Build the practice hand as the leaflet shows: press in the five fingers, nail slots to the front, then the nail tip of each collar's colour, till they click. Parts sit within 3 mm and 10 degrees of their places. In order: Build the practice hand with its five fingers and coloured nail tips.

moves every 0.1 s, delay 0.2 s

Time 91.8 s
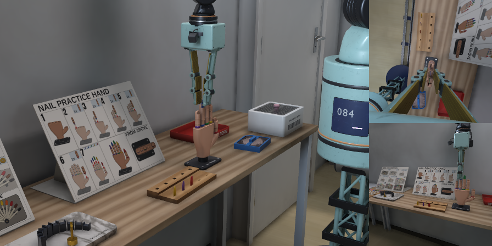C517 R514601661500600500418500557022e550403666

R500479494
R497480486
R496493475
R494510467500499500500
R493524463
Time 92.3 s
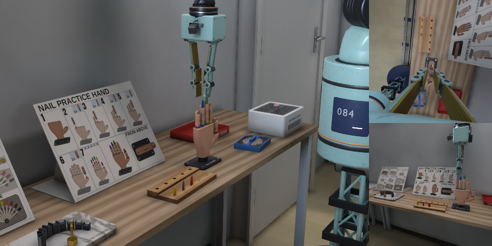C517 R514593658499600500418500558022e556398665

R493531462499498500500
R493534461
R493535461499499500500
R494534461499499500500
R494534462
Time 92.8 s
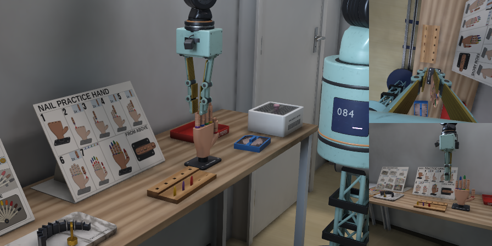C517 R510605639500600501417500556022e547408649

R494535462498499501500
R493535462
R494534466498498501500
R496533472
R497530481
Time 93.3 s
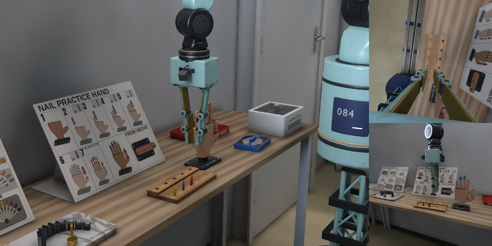C517 R507623618501600501416500555022e537425631

R499526489
R500519496
R500512500
R500505501
hold
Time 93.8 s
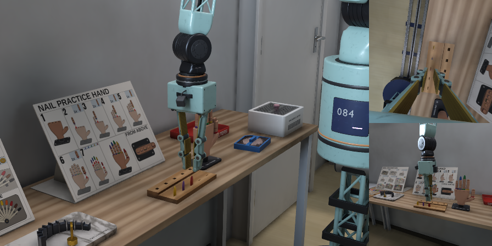C517 R505638609501600501415500553022e530439621

hold
hold
hold
R499504499
R499509499
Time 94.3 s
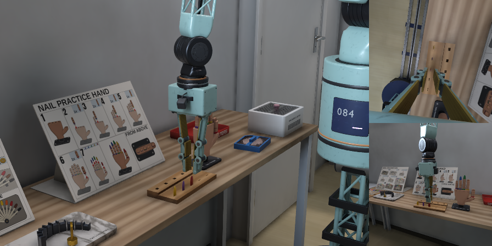C517 R505639609500600500415500553022e530440621

R500514500
R501516500
R500512500
R500507500
hold
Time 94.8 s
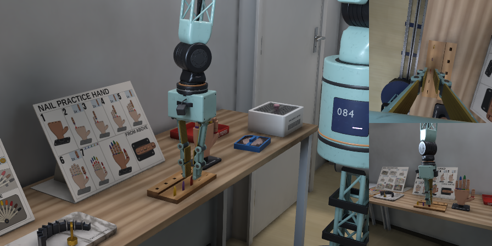C517 R505644609500600500415500553022e527444620

hold
hold
R500500500500500500478
hold
hold
hold
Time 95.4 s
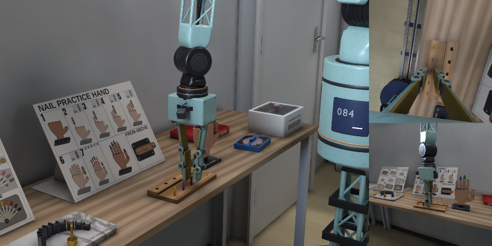C517 R505646609500600500415500553022e526446620

hold
hold
hold
hold
R500497500
R500492500
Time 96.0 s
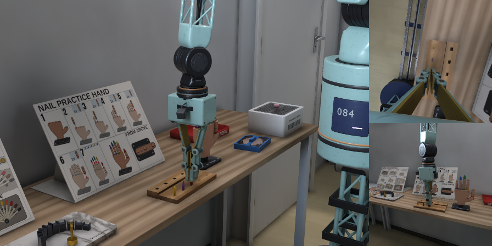C517 R505646609500600500415500553000e526446620

R500482501
R501472503
R503464509
R506460516
R508461525
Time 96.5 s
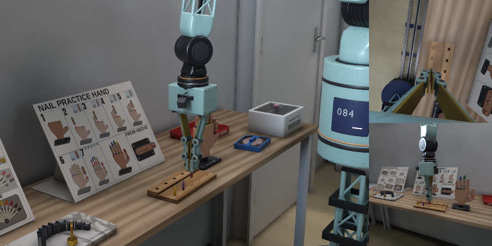C517 R506637610499600500415500553000e530439622

R510463532501501499500
R512464537
R513464537501501499500
R513464537
R512465537502501498500
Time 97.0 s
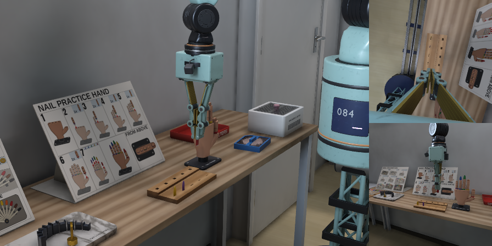C517 R511616626499600499416499554000e540420636

R512464537
R512464537501501498500
R512465537
R512466537
R512470539502501499500
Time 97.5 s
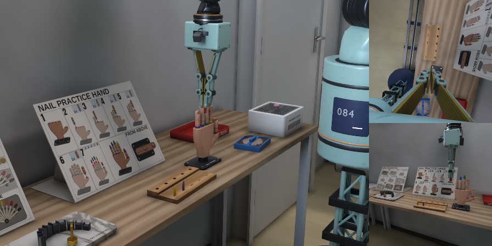C517 R517596646499600498417500556000e554402654

R514478542
R514492544502501499500
R514505543
R511521537502501499500
R509533528
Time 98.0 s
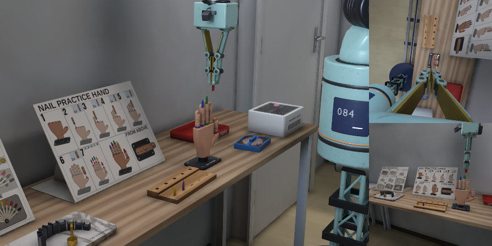C517 R524585667498600498418500557000e567391671

R505542516502501499500
R503543507
R501537502
R500528501
R501517500
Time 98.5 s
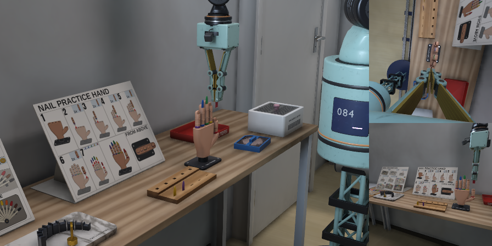C517 R527604678501600499418501558000e551402679

R501510500
R500504500
hold
hold
hold
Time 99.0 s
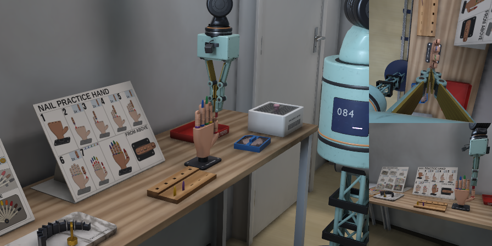C517 R527611678500600500418500558000e542409678

hold
R500501501
R499503501
R498504501
R498503501
R499502502
R499503501
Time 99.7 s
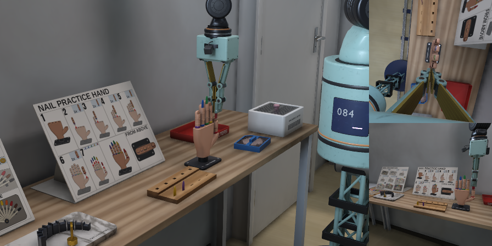C517 R527612678500600500418500558000e541410678

R500505500
R500506500
R500506500
R500505500
R500506500
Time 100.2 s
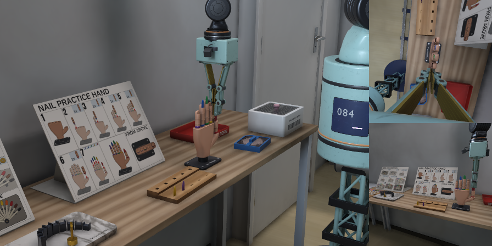C517 R527615678500600500418500558000e539412679

R500507500
R500508500
R500508500
R500506500
hold
